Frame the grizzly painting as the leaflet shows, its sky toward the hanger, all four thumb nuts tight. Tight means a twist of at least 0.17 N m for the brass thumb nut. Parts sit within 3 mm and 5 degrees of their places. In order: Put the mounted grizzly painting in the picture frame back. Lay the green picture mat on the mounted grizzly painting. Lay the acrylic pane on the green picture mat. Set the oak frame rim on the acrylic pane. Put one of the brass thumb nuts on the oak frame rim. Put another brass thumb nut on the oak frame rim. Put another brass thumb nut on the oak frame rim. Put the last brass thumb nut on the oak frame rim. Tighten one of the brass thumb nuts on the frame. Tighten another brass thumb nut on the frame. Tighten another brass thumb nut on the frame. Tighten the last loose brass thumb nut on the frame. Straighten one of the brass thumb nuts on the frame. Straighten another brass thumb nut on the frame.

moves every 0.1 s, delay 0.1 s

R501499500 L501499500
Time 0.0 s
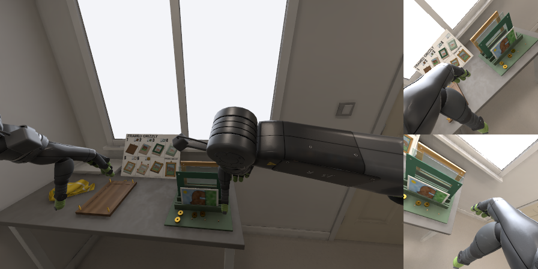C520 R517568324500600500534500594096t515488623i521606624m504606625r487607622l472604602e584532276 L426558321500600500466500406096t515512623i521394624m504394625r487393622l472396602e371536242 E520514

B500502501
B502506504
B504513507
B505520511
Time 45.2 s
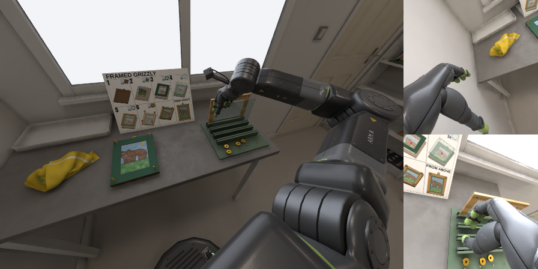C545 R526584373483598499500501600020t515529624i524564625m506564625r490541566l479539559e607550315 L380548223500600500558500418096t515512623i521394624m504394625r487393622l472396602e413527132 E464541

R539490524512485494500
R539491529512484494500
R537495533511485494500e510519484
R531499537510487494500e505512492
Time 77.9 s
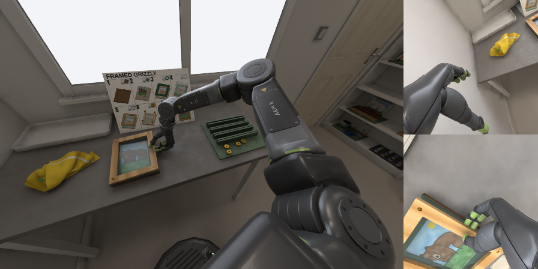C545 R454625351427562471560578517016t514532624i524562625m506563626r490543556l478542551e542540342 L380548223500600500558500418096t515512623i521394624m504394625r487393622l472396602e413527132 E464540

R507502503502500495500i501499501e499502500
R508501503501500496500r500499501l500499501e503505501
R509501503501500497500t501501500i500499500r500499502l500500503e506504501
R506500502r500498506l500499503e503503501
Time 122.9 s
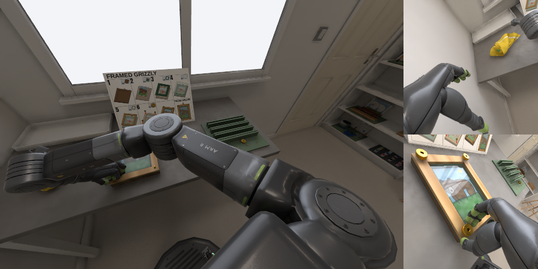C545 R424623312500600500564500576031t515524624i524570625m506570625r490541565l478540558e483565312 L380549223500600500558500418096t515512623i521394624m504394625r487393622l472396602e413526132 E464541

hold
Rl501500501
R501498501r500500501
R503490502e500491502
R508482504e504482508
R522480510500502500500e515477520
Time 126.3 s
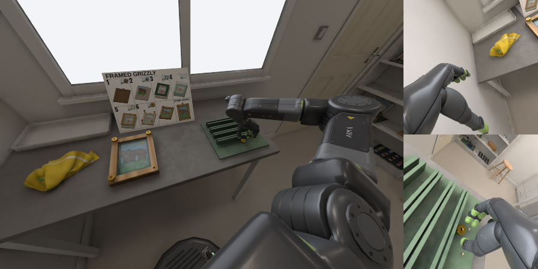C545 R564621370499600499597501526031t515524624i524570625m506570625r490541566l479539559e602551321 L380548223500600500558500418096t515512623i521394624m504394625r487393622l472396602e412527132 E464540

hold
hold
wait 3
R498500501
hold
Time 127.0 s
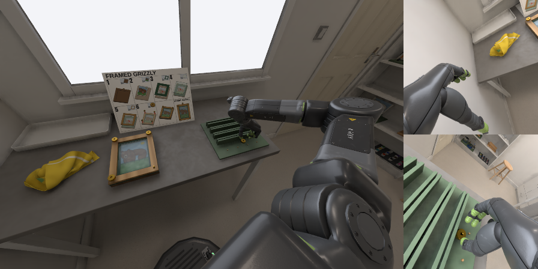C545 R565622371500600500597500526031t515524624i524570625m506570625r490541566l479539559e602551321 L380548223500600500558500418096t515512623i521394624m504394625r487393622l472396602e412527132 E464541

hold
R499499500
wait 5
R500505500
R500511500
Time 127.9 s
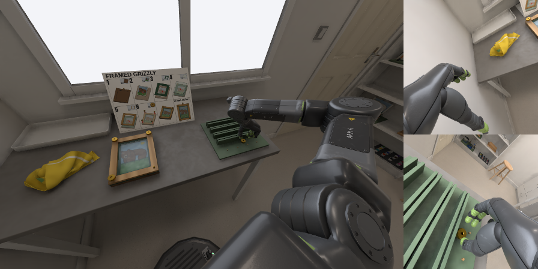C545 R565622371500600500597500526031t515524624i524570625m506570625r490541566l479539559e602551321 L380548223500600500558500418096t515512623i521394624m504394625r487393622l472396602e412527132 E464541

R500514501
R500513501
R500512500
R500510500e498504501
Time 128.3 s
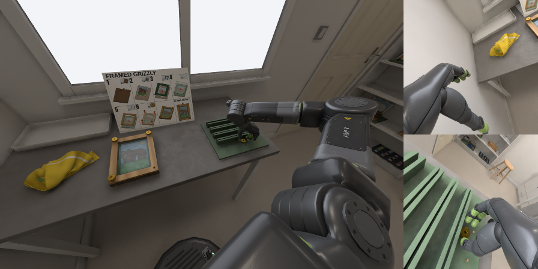C545 R565627371500600500597500526031t515524624i524570625m506570625r490541566l479539559e600552322 L380548223500600500558500418096t515512623i521394624m504394625r487393622l472396602e412527132 E464541

R500506500e498505501
hold
hold
Rm501500500
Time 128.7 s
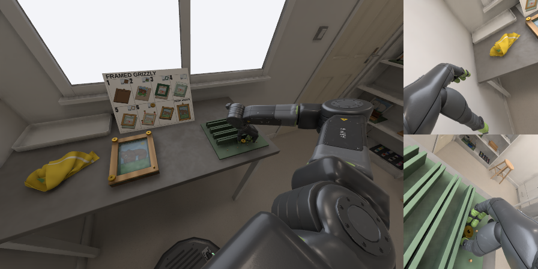C545 R565630371500600500597500526031t515524624i524570625m506570625r490541566l479539559e600553323 L380548223500600500558500419096t515512623i521394624m504394625r487393622l472396602e412527132 E464540

Rt500505500i500496500m501495500
Rm500495500
Rt500505500i500496500m500495500
Rt500505500i500496500m500495500
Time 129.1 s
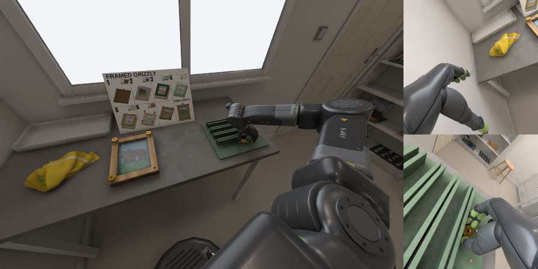C545 R565630371500600500597500526024t515527625i524566625m506565625r490541566l479539559e600553323 L380548223500600500558500418096t515512623i521394624m504394625r487393622l472396602e412527132 E464541

R500501501t500505500i500496500m500495500
Rt500506500i500496500m500495500
R500501501t500501499i500496500m500500499
Ri500495500
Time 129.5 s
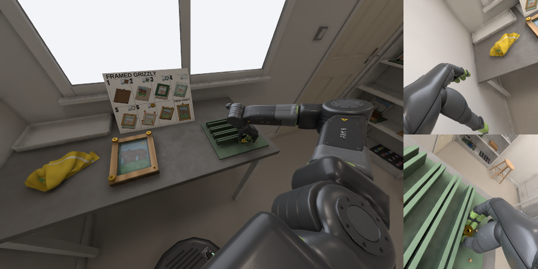C545 R565629371499600500597501526019t515528625i524562625m507562626r490541566l479539559e600553323 L380548223500600500558500418096t515512623i521394624m504394625r487393622l472396602e412527132 E464541

Rt500509498i499498499m500496498
Rt501515496i499497498m499493498r500500497l500500498
Rt502519495i498495498m499491498
Rr500500497l501500497
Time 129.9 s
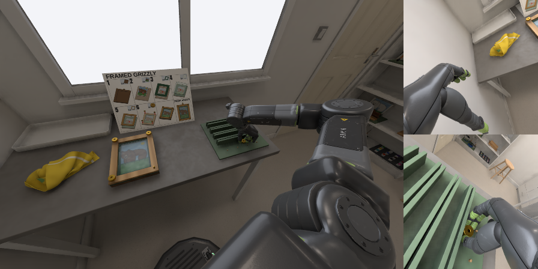C545 R565630371500600500597500526017t515529624i524561625m506562625r490541564l479540558e600553323 L380548223500600500558500418096t515512623i521394624m504394625r487393622l472396602e412527132 E464541

Ri499494498m500491497r500500497
Rt501516496i499493498l501501498
Rr500500497l500500498
R499495501
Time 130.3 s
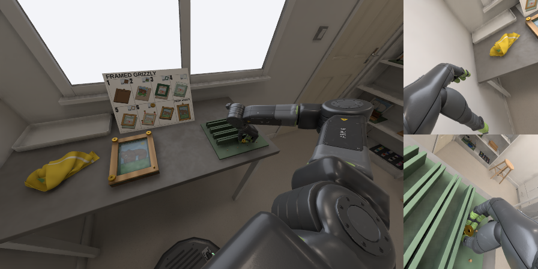C545 R565630371500600500597500526017t516530625i524561625m506561626r490541561l479540555e600553323 L380548223500600500558500418096t515512623i521394624m504394625r487393622l472396602e412527132 E464541

R499486500t500516495i499494498r500501497l500500498
R492475498500496500500t500514496i499495498m500492496l500501498
R481469494500489500500t500512497i499496499m500493497r500501497l500501498
R468467491500481500500l500501498
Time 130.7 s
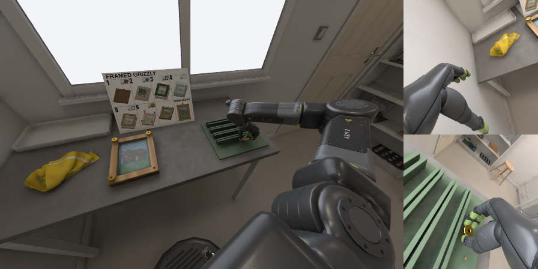C545 R562621370499600500595501532017t515530625i524561625m507562626r490541558l479541552e601552321 L380548223500600500558500418096t515512623i521394624m504394625r487393622l472396602e412527132 E464541

R459469488500475499500t500512497r500501498
R452473487500470499500l500501499
R450479487500468500500
R451485487500468500500
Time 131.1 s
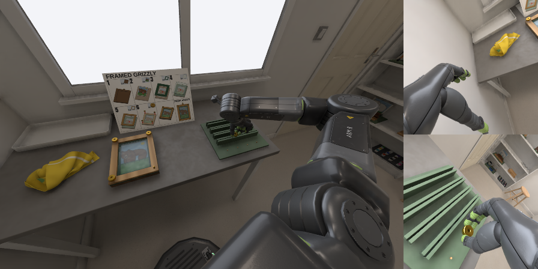C545 R544611365500600500575500566017t515529625i523561625m507562626r490542556l478542551e599550324 L380548223500600500558500418096t515512623i521394624m504394625r487393622l472396602e412527132 E464541

R452489488500468500500e486491511
R454492488499468500500e487490510
R455494489499468501500t500513496m499492496r499501500e487491508
R456496488500468501500t500515496i499495498m499491496
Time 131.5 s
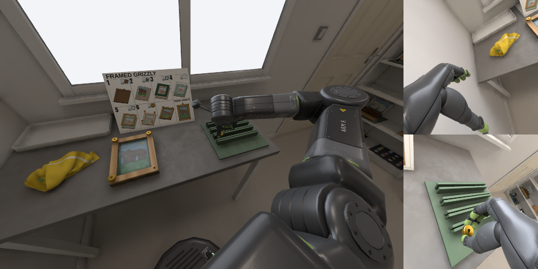C545 R525607360501600500538500592017t515529625i523561625m507562626r490542556l478542551e593546328 L380548223500600500558500418096t515512623i521394624m504394625r487393622l472396602e413527132 E464541

R456498488500467501500t500516495i499494498m499490496
R457500488500468500500
R457500488500468500500
R457501486500467501500
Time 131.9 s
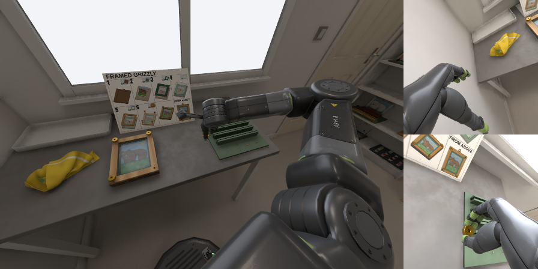C545 R507607355501600500494500600017t515530625i523561625m506562626r489543556l478542551e587544332 L380548223500600500558500418096t515512623i521394624m504394625r487393622l472396602e413527132 E464541

R457503486499467501500e484495508
R457504485499468501500
R456505484500468501500
R455506482500468501500
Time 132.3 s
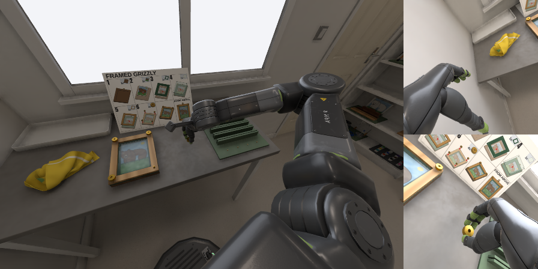C545 R490608348501600500450500587017t515530625i523561625m506562626r489543556l478542551e579542335 L380548223500600500558500418096t515512623i521394624m504394625r487393622l472396602e413527132 E464541

R454508480500468501500
R454510477499469500500e467497511
R454513474499469500500e461496510
R458514472500472501500
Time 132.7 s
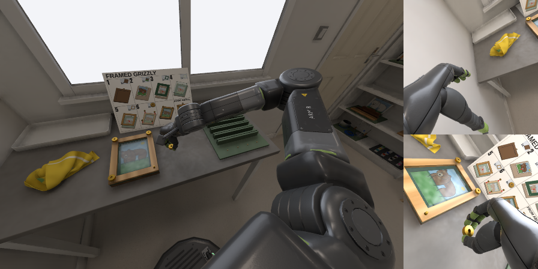C545 R471612339501600500417501556017t515530625i523561625m506562626r489543556l478542551e566541340 L380548223500600500558500418096t515512623i521394624m504394625r487393622l472396602e413527132 E464541

R465514469500477501500
R475513472499484501500
R485510477
R493506486t501514496i500495498m500490495
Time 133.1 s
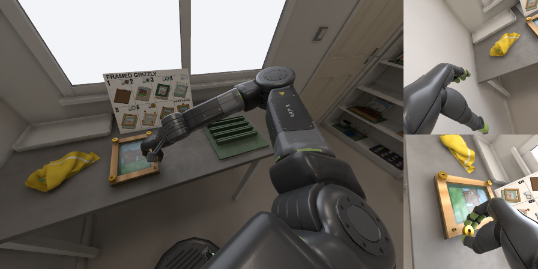C545 R460618328501600500406501535017t515530625i523561625m506562626r489543556l478542551e554544343 L380549223500600500558500418096t515512623i521394624m504394625r487393622l472396602e413527132 E464541

Rt500511497i500497499m500491496
hold
hold
hold
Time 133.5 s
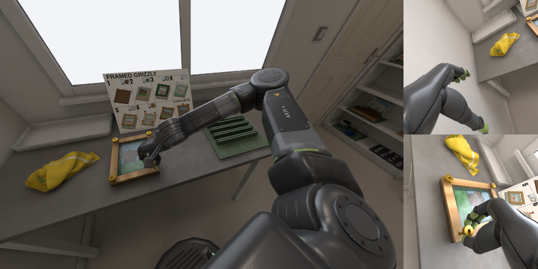C545 R459619326500600500406500535017t515529625i524561625m506561625r489543556l478542551e553545343 L380549223500600500558500418096t515512623i521394624m504394625r487393622l472396602e413527132 E464541

hold
R502500500
R502500501
R502500501
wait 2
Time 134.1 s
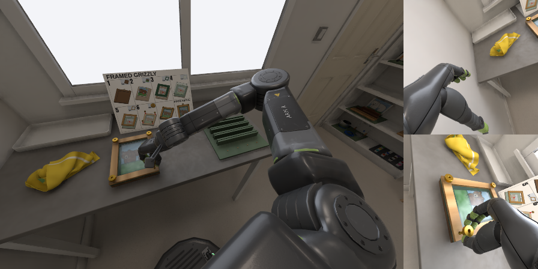C545 R459619326500600500406500535017t515529625i524561625m506561625r489543556l478542551e553545343 L380549223500600500558500418096t515512623i521394624m504394625r487393622l472396602e413527132 E464541

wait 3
R501500500500499500500
R500502498
R500504497
R500505497
R501505499
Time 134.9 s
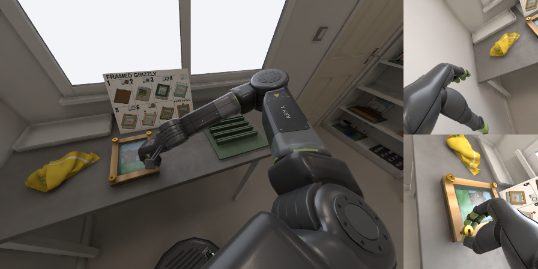C545 R459620325501600500406501534017t515529625i524561625m506561625r489543556l478542551e552546343 L380549223500600500558500418096t515512623i521394624m504394625r487393622l472396602e413527132 E464541

R501505500t501512497
R501506501
R501506501
R501499501t501514496i499496499m499491496
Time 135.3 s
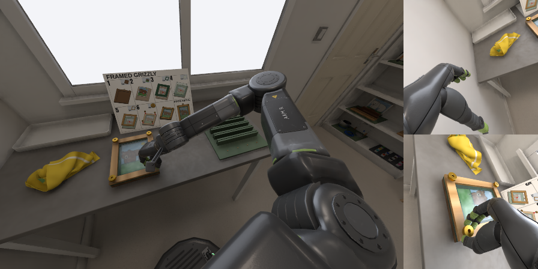C545 R459622325500600500406500534017t515529625i524561625m506561625r489543556l478542551e552547343 L380549223500600500558500418096t515512623i521394624m504394625r487393622l472396602e413527132 E464540

R501498501
hold
hold
hold
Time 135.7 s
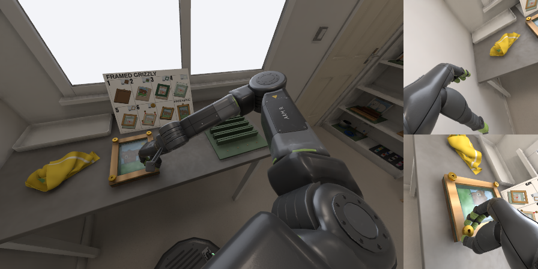C545 R459621325500600500406501534017t516529625i524561625m506561625r489543556l478542551e552547343 L380549223500600500558500418096t515512623i521394624m504394625r487393622l472396602e413527132 E464541

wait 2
R500500501
R500501501
R501501501t499514497
R501501501
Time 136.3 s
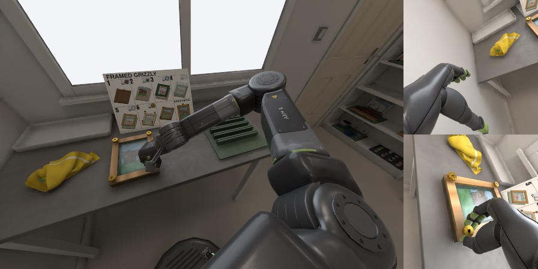C545 R459622325500600500406500534017t516529625i524561625m506561625r489543556l478542551e552547343 L380549223500600500558500418096t515512623i521394624m504394625r487393622l472396602e413527132 E464541

R501501501
R501501500
R501501500
hold
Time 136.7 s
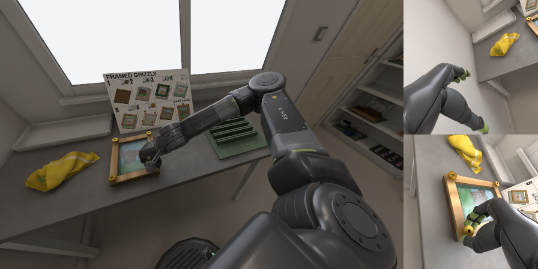C545 R459622325500600500406500534017t515529625i524561625m506561625r489543556l478542551e552547343 L380549223500600500558500418096t515512623i521394624m504394625r487393622l472396602e413527132 E464541

R500501501
hold
R501501500
R501501500
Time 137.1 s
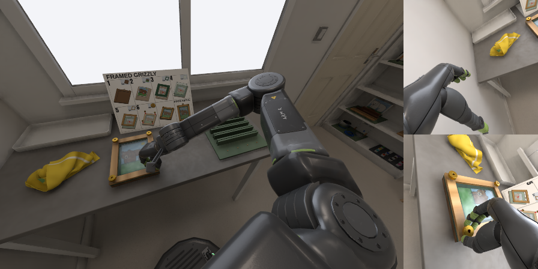C545 R459623325500600500406500534017t515529625i524561625m506561625r489543556l478542551e552548343 L380549223500600500558500418096t515512623i521394624m504394625r487393622l472396602e413527132 E464541

hold
R501501500
R501501500
R501501501
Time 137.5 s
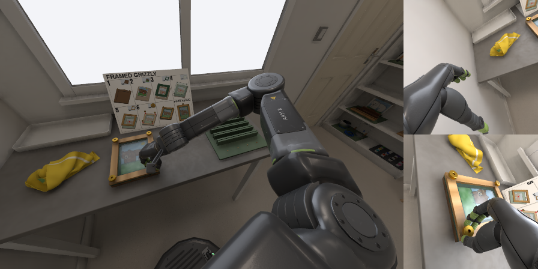C545 R459623325500600500406500534017t515530625i524561625m506561625r489543556l478542551e552548343 L380549223500600500558500418096t515512623i521394624m504394625r487393622l472396602e413527132 E464541

R501501501t500514496m500490496
hold
R501501500t500511497i500497499m500492497
Rt500512497i499496499m500491497
R501500501t500514496i499495499m500490496
R501499501t500516495i499495498m500489495
R502499500
R501498499t500511497i500497499m500491496
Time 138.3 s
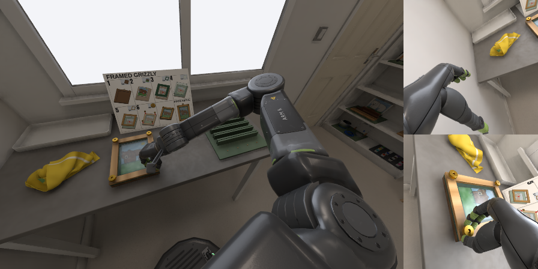C545 R459623325501600500406501534017t515530625i524561625m506562625r489543556l478542551e552548343 L380549223500600500558500418096t515512623i521394624m504394625r487393622l472396602e413527132 E464541

R500498500
R500499501500499501500t500512497i499495499m500490496
Rt500514496
R501500501m499490496
R500501501
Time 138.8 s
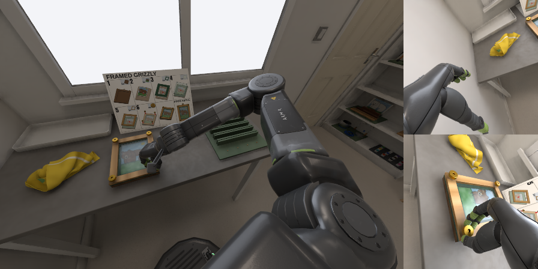C545 R459624326500600500406500534017t515529625i524561625m506561625r489543556l478542551e552548343 L380549223500600500558500418096t515512623i521394624m504394625r487393622l472396602e413527132 E464541

R500502501
Rt500511497i499497499m500492497
R501501500t500513497m500491497
R500500501t500515496i499496499m500491496
R500499502t500516495i499495498m500490495
hold
R501499501
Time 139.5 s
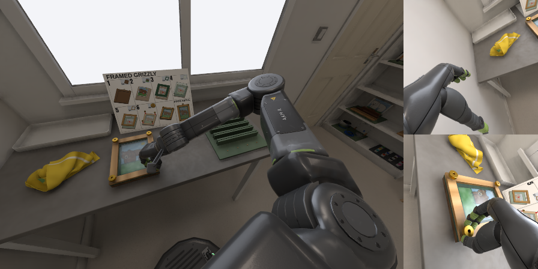C545 R459624326500600500406500534017t515529625i523560625m507561625r489543556l478542551e552548343 L380549223500600500558500418096t515512623i521394624m504394625r487393622l472396602e413527132 E464541

R501498501t499515496i500496499m499491496
Rt499513497i500497500
R501499501t499512497i500497499m499492497
R501500501t499514496m499491496
R501502501t500516496i499496499m499490496
R500502501i499495499
R500502501
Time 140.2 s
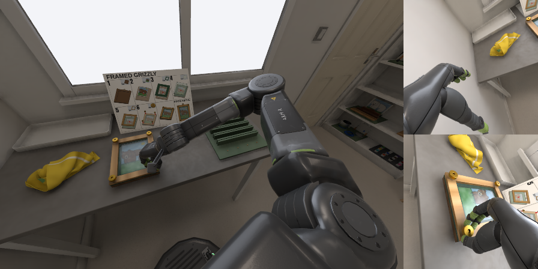C545 R459624326500600500406500534017t515529625i524560625m506561625r489543556l478542551e552549343 L380549223500600500558500418096t515512623i521394624m504394625r487393622l472396602e413527132 E464541

R501502502
R503501502
R502500500
R500501500
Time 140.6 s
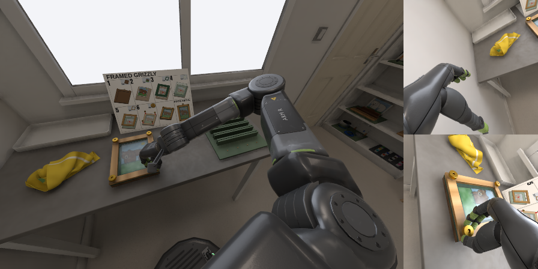C545 R459624326500600500406500534016t515530625i524561625m506561625r489543556l478542551e553549343 L380549223500600500558500418096t515512623i521394624m504394625r487393622l472396602e413527132 E464541

R500501500
Rt499514496
Rt499516495
hold
R502500499
R503499499m500490495
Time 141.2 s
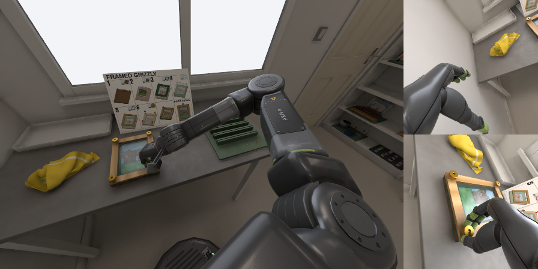C545 R459624325500600500406500534016t515530625i524560625m506561625r489543556l478542551e552549343 L380549223500600500558500418096t515512623i521394624m504394625r487393622l472396602e413527132 E464541

hold
R501498499
R500498499
hold
R500499499500500500500
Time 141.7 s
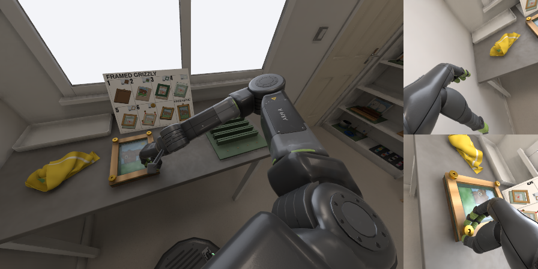C545 R459623325500600500406500534016t515530625i524561626m506562625r489543556l478542551e553548343 L380549223500600500558500418096t515512623i521394624m504394625r487393622l472396602e413527132 E464541

R500500499
R500501499t500514496i499495498m500488495
R501502500
R501502500
